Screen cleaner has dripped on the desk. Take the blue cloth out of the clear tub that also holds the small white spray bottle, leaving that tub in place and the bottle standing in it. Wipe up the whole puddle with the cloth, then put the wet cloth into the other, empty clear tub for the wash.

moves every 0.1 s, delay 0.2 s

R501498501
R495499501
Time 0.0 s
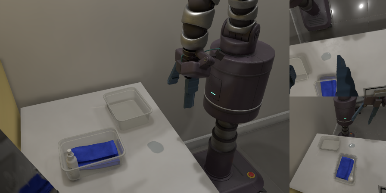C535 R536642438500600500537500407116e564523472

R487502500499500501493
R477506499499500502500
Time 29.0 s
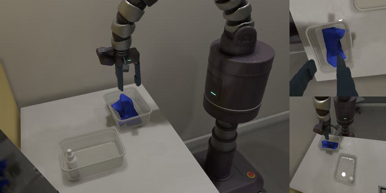C535 R471666504493598516409500459064e518547497

hold
hold
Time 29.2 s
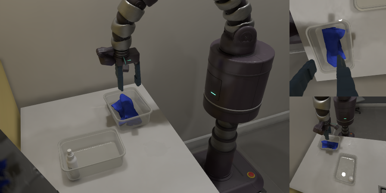C535 R471666504493598516409500459064e518547497

hold
hold
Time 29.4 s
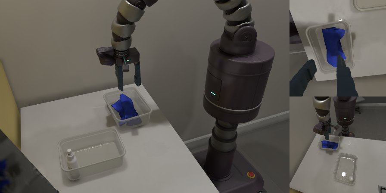C535 R471666504493598516409500459064e518547497

hold
hold
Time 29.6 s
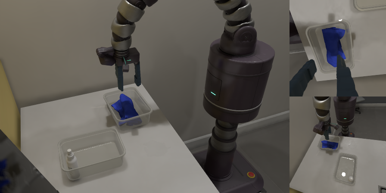C535 R471666504493598516409500459064e518547497

hold
hold
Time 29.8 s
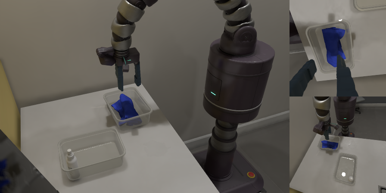C535 R471666504493598516409500459064e518547497

hold
hold
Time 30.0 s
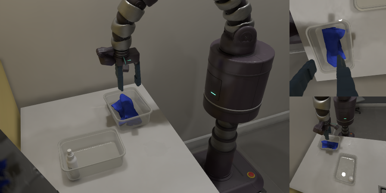C535 R471666504493598516409500459064e518547497

done
